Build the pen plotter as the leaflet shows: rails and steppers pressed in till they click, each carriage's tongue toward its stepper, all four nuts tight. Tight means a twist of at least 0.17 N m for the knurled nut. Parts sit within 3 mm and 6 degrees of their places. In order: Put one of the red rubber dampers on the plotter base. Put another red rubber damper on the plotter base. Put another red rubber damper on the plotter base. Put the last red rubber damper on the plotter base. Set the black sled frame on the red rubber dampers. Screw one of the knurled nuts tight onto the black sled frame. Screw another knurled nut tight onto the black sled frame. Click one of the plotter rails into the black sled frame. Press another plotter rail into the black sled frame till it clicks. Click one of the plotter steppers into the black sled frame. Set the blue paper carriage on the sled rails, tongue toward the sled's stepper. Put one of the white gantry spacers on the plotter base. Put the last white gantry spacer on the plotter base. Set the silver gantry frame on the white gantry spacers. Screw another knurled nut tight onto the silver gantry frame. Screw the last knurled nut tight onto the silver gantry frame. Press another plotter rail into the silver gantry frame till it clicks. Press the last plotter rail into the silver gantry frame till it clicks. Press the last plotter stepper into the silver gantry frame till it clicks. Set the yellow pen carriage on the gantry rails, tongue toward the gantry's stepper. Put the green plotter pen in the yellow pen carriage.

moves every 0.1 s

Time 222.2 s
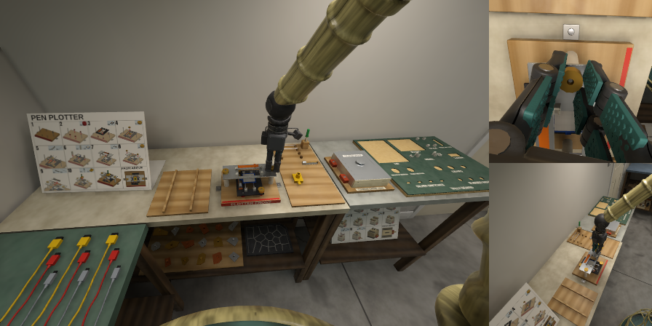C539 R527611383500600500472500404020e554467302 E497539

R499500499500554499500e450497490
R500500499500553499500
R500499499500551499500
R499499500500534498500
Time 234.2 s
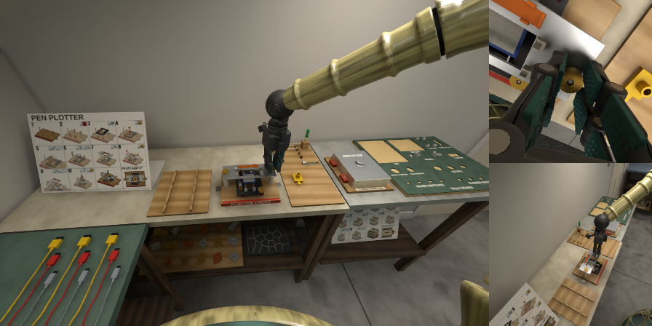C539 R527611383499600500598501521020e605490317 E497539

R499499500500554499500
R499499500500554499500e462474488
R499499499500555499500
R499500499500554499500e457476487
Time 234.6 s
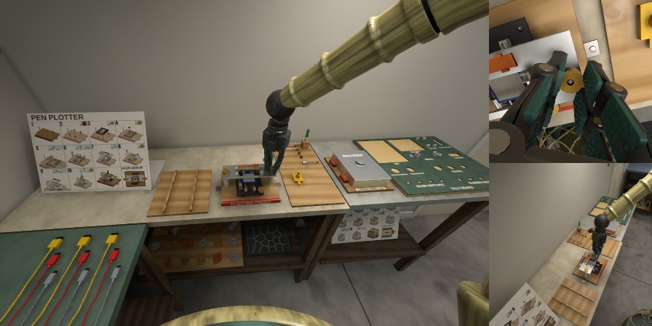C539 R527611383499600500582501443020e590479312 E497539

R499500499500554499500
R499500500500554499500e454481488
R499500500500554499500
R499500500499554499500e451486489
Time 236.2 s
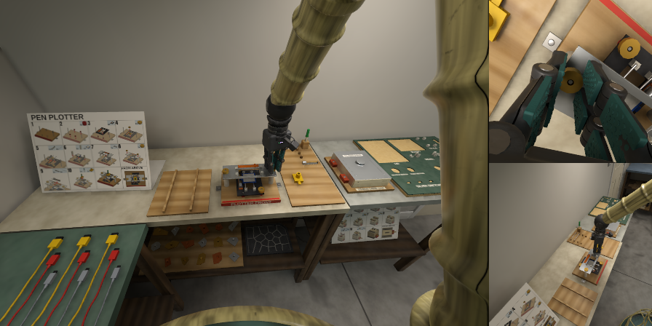C539 R528611383500600501408500462023e534468299 E497539

hold
R500500499
R500500499500489500500e512499503
R500500500500468500500
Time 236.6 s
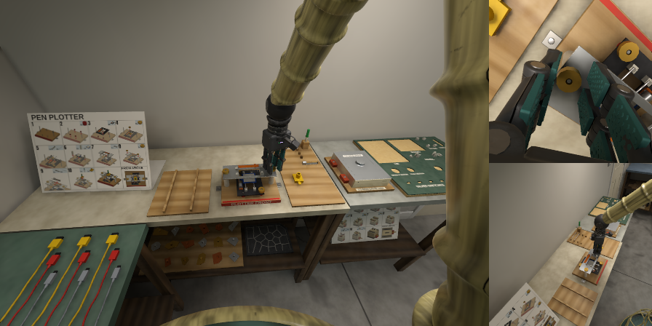C539 R528611383500600501413500450030e536467299 E497539

R501500500500452500500e544499509
R501501500500446500500
R500500500500445500500e550504511
R499500500500446500500
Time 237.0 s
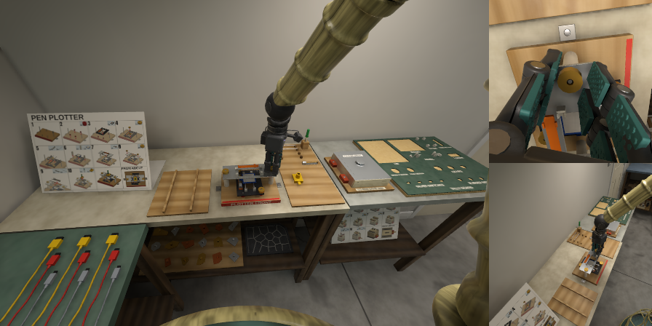C539 R528611383500600500476500403030e555468303 E497539

R500500500500447500500e548510511
R500500500500446500500
R500500500500446500500e548515512
R499500499500446500500
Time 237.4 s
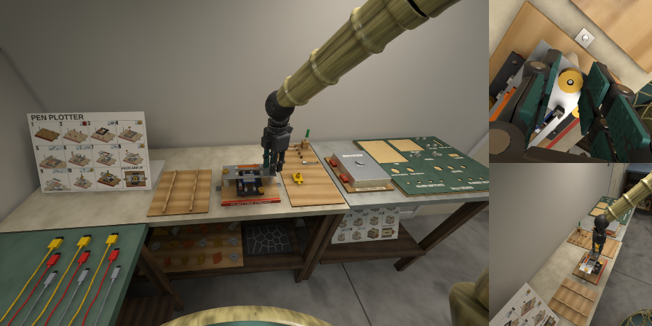C539 R528611383500600501555500416030e576473308 E497539

R499500500500446501500
R500500500499447500500e544523513
R500500500500446500500
R500501500500446500500e539526512
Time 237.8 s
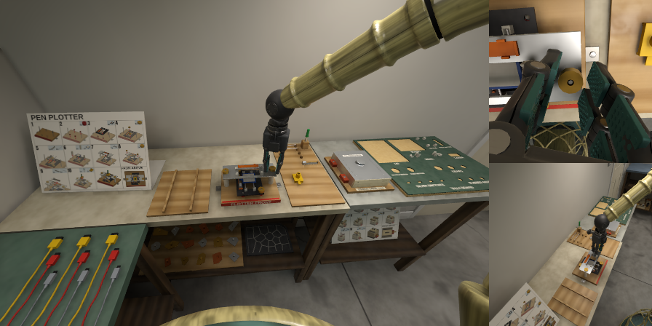C539 R527611383500600501598500482030e594482313 E497539

R499500499500446500500
R499500500500446500500e534527512
R500500500500446500500
R500500500500446500500e528527510
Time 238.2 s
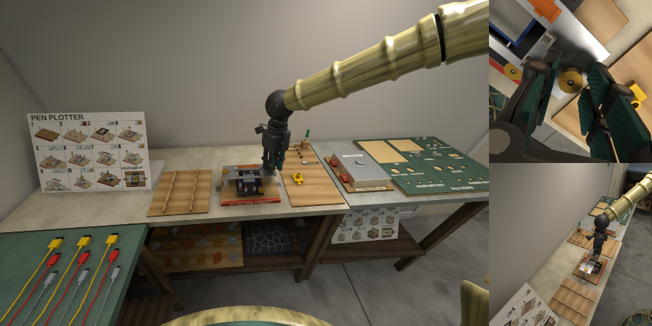C539 R527611383500600501580500560030e609493318 E497539

R500500499500446500500
R500500500500446500500e522526509
R499500500500446500500
R499501500500446500500e517524508
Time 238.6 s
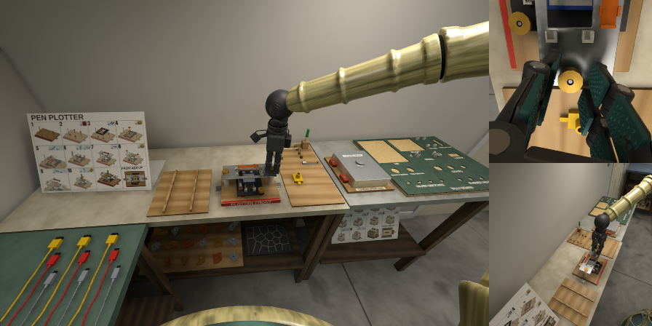C539 R527611383500600500511500599030e618504321 E497539

R499500499500451500500
R500500499500462500500
R500500500500475500500e507511504
R499500500500489500500
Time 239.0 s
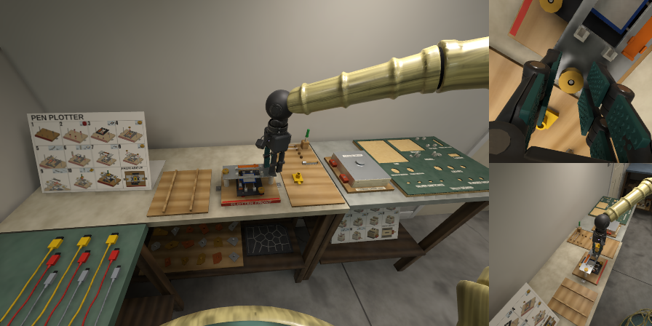C539 R527612383500600500462500592030e623511323 E497539

hold
R499500500500500500500
hold
R500500500500500500470
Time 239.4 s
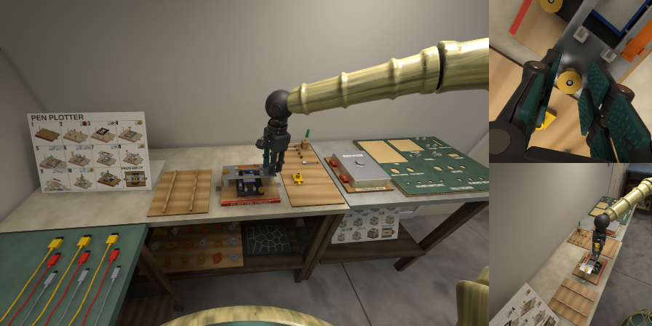C539 R527612383500600500461500592030e623512324 E497539

hold
hold
hold
R499499500500510500500
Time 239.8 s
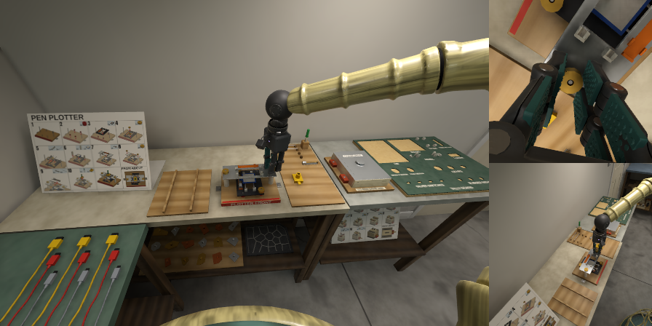C539 R527612383500600500463500593020e623512324 E497539

R499499500500531500500
R499499500500547500500e488482494
R499499500500552500500
R499499500500554500500e483477493
